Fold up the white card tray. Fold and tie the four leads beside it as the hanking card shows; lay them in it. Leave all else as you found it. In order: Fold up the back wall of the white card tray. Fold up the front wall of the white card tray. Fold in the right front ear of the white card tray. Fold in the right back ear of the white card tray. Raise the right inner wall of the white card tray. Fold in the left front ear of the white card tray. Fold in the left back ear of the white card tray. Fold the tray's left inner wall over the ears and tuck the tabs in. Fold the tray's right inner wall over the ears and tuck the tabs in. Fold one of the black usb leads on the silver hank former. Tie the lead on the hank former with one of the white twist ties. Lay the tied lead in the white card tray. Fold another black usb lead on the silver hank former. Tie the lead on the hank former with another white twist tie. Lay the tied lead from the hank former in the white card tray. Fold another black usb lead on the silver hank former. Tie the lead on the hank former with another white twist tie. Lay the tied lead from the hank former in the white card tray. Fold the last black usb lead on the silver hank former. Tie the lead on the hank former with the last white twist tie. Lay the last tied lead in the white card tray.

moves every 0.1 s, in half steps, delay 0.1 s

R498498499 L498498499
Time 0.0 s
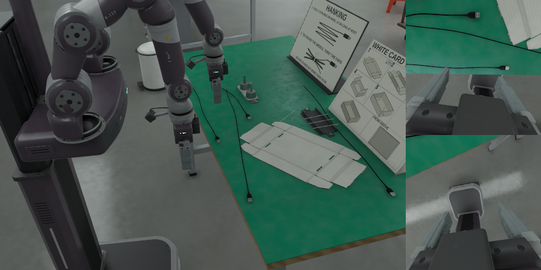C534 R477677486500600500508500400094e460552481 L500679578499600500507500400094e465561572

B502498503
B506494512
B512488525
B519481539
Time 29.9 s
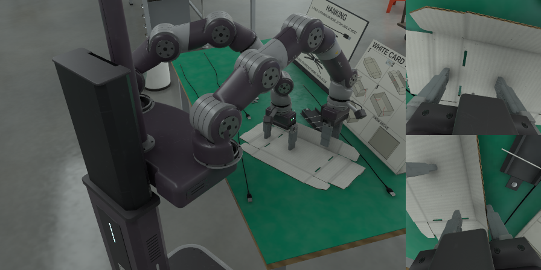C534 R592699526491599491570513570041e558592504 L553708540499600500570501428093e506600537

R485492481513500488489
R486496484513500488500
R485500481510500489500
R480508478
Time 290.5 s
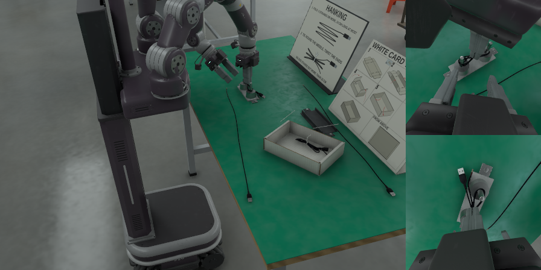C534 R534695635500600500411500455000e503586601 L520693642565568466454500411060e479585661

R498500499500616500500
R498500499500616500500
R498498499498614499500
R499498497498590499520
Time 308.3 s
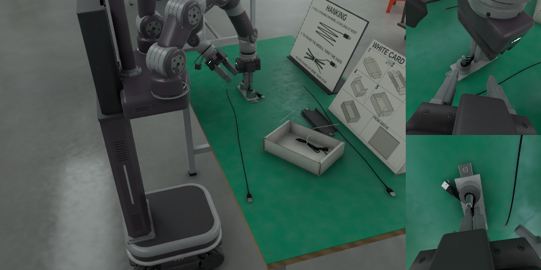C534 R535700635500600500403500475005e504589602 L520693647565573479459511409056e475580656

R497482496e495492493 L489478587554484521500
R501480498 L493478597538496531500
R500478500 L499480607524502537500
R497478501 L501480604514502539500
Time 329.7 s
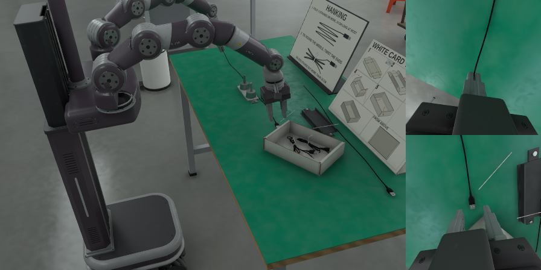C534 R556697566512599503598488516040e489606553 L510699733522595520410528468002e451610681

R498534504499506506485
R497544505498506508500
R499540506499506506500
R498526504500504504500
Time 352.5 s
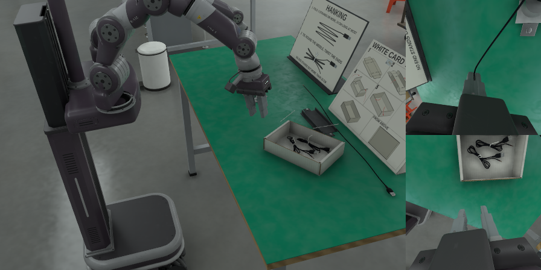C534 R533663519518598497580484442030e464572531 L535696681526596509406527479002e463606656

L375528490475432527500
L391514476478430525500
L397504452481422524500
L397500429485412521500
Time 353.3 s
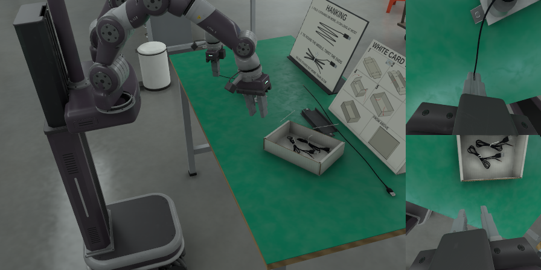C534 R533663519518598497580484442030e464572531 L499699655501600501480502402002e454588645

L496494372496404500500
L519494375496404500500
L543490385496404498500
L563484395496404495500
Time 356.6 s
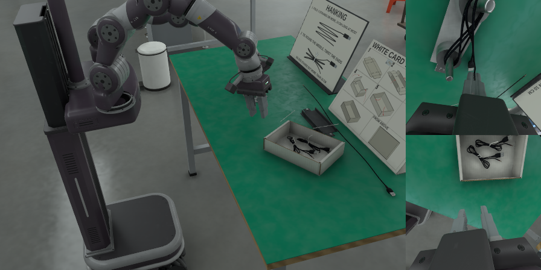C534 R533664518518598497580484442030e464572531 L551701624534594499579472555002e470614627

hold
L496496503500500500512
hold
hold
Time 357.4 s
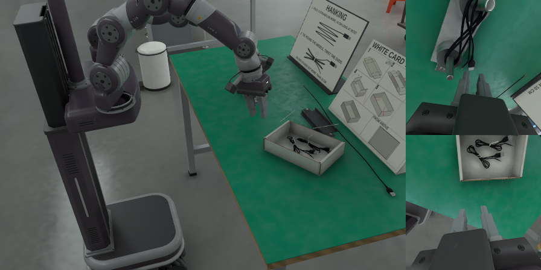C534 R533664518518598497580484442030e464572531 L552700623534594499579472555018e470616626

L514446473
L496428494499504502497
L472426524504512505500
L442448556509522509491
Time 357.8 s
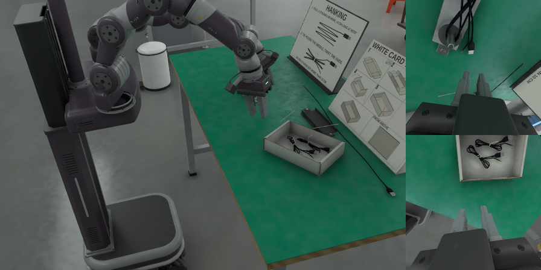C534 R533664518518598497580484442030e464572531 L553687620533595499581473552015e468608626

L414482584512534515500
L407514589513538518494
L421534576511532517500
L447552551508520515500
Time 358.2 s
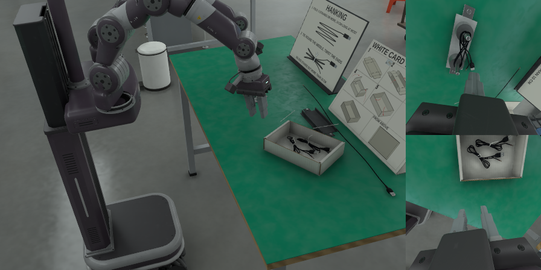C534 R533664518518598497580484442030e464572531 L538687634524597500592477532000e463597634

L476568526505510512500
L490562506503502508500
L497530501
L497504501
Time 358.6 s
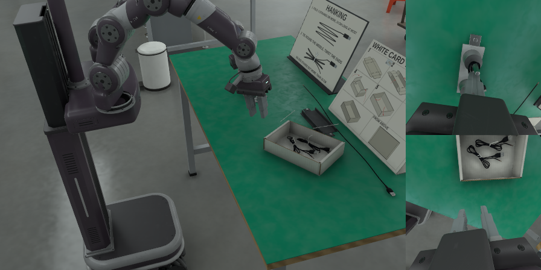C534 R533664518518598497580484442030e464572531 L533699639517599501595484525000e465603635

L496498500500500500500
hold
hold
L499498502
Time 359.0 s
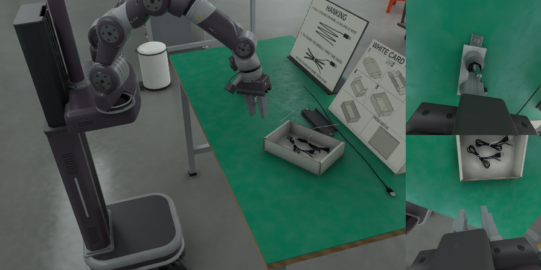C534 R533664518518598497580484442030e464572531 L533699638517599501595484525000e465603635

hold
R500502504500504500503 L497490501
R514526525506528501500 L493456496500504496500
R531552550510552503504 L485422490501514494517
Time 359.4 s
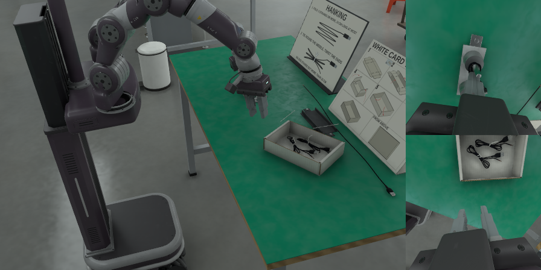C534 R534664519518598497578484439033e466573532 L533698638517599501595483525000e464601635

R541566561513566502500 L466428483504544497500
R541568564513570502503 L446458474507574504521
R541568564514570503500 L434480471509590509500
R539564560513566500500 L430484471511596510515
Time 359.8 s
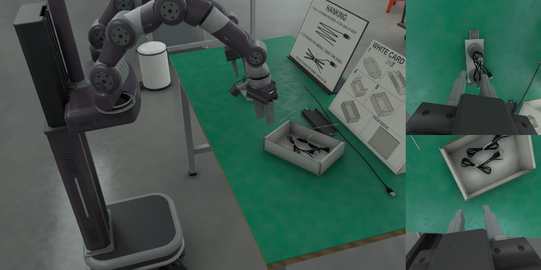C534 R543680533513599499536494407039e478585536 L524686633517599497596483480033e457588633

R525540540509542500500 L428486470511596510500
R508514515 L425486471511596510516
L423486470510596512500
R497496501501500498500 L425486471510596512516
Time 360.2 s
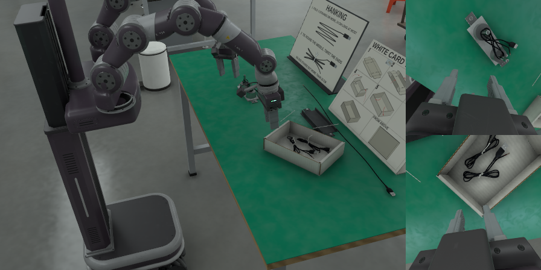C534 R547686538512599500519498402039e481590538 L511683628509600496568491428064e450581630

L427486472510596512500
L432488474511588510500
L456492484505558507500
L480496494
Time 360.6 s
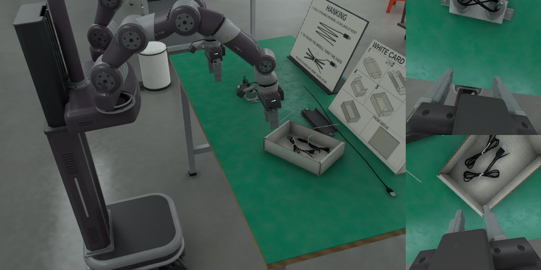C534 R547686538513599500519498402039e481590539 L497681622501600500512500401080e445576627

hold
hold
L497498501500500500500
hold
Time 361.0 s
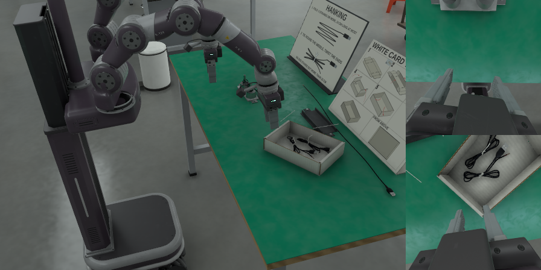C534 R547686538513599500519498402039e481590539 L497681622500600500507500400080e445576627

B503500500
B513501500
B526503500
B539505501
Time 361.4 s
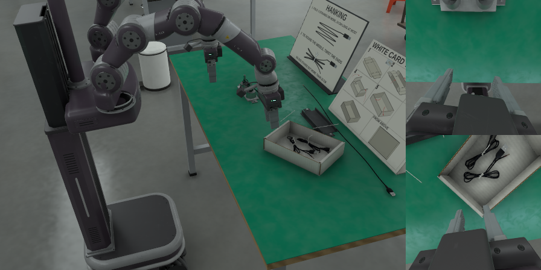C534 R549685538514599501519498402039e486590540 L499680622501600500507500400080e450576628

B549506501
B556507501
B558507501
B555506501
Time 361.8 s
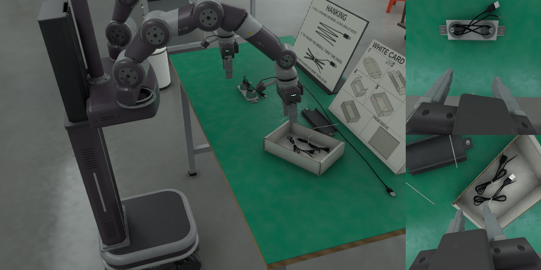C534 R570686547513599500519498402039e507590549 L519681631500600500508500400080e470576637

L496496500 B549505501
B540505500
B528504500
B514502500
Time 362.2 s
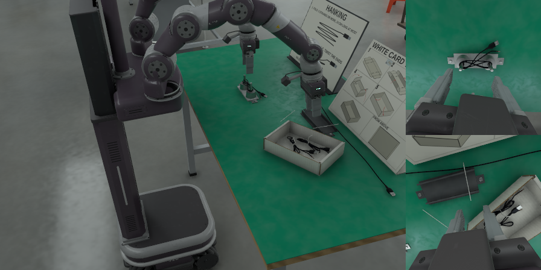C534 R589686555513599500519498402039e523589555 L539681639500600500508500400080e486576643

hold
hold
hold
hold
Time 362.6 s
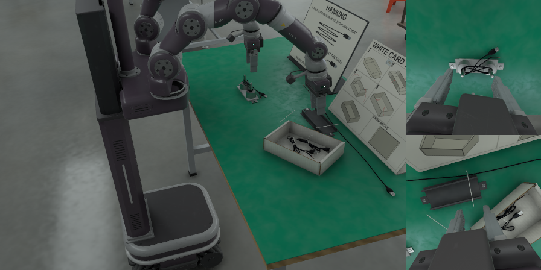C534 R589685555513599501519498402039e524590555 L538680639500600500508500400080e487576643

hold
hold
hold
hold
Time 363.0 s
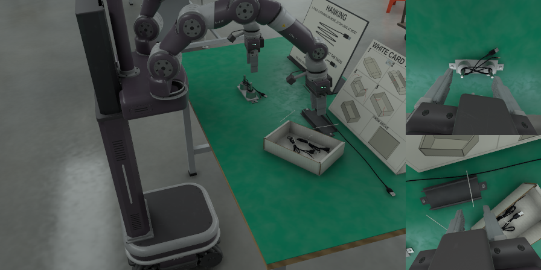C534 R590686555513599500519498402039e524590556 L539681639500600500508500400080e487576643

hold
hold
R482552500499500511473
R470600498500498518500
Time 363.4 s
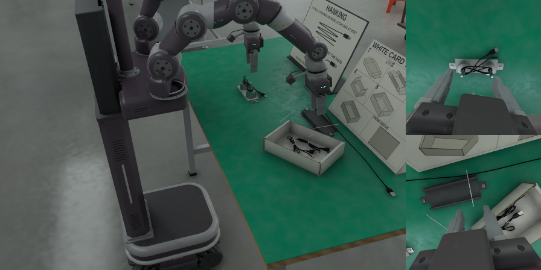C534 R588689555511599500519498402019e525592556 L539681639500600500508500400080e487576643

R474604498499498515500
R487570498
R493534501
R495508502501502498487
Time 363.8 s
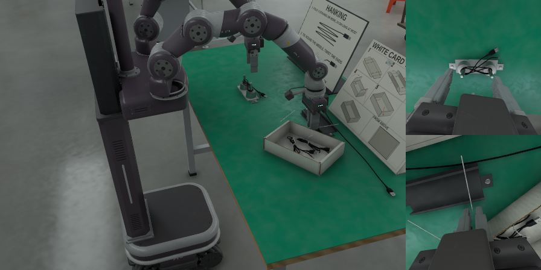C534 R585706555503600500520499402012e530603555 L539681639500600500508500400080e487576643

hold
R500498500500500500500
R500498500
hold
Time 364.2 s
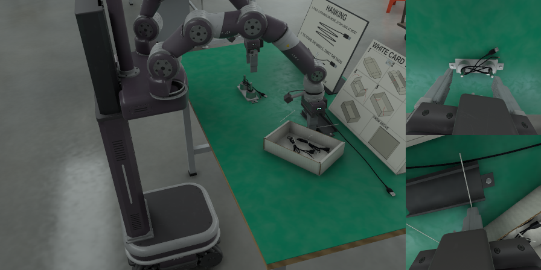C534 R585706555504600500520499402000e530603555 L539681639500600500508500400080e487576643

hold
hold
R489452503499494497500 L483496503500538496484
R483410511498482495500 L469496504501576489474
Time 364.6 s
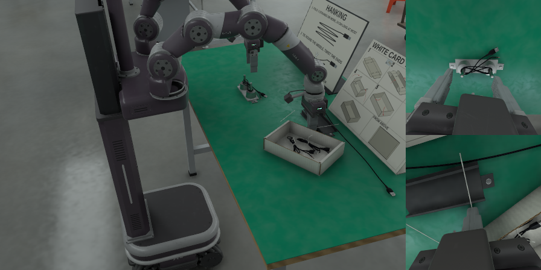C534 R585703555504600500521499402000e529600555 L538681639501600500498500400072e486575644

R471404539497446496500 L461494505504594484500
R464430567496410500500 L462496503506596483496
R467458586495390502500 L468498501509596482500
R471478595496388500500 L470500498511594479503
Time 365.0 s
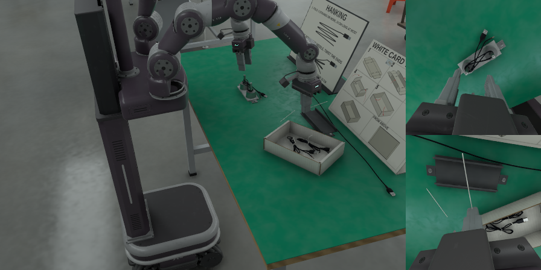C534 R579688566506600500569496428000e521587562 L531680639513599499436508424050e478570644

R474490599496392500500 L469502495515594474500
R475494602496398498500 L468506493519594472509
R478498604498406499500 L470514489521590468500
R481500603499412497500 L472520485523584464508
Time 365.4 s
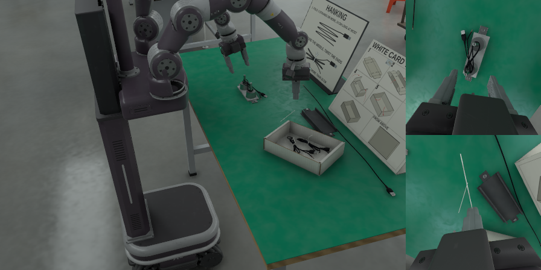C534 R574687587506600501600494494000e518586572 L525682638532595497406530482062e470568644

R484500606498410495500 L476526485526580462500e491516495
R485498612499406493500 L482528486533578458503e511522492
R486498614497402492500e495506531 L489530490537576454500e523538490
R485498613497402492500 L498532490540570453500
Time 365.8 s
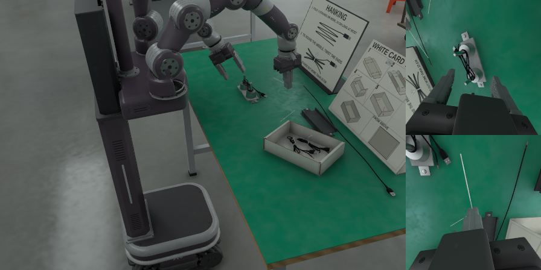C534 R571687610509600504581491558000e516587584 L521688635555583492426553542073e470573643

R485500612496402491500 L506534492542562454500
R489502609497400489500 L513534493544554453500
R491508605498398486500 L509524496532538465500
R491516601498400486500 L504510497514516482503
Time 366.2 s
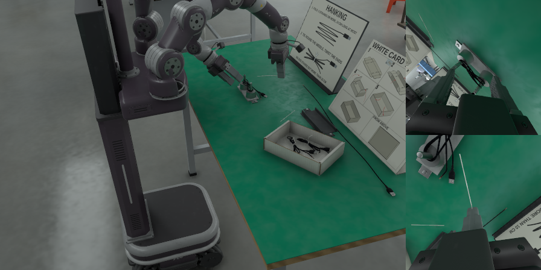C534 R568688633512599507522490597000e514592595 L523695634574567488466551579073e478587641

R488540586497408489500
R481568567493416492500 L499500497500500500500
R485562542496442495500
R494530517
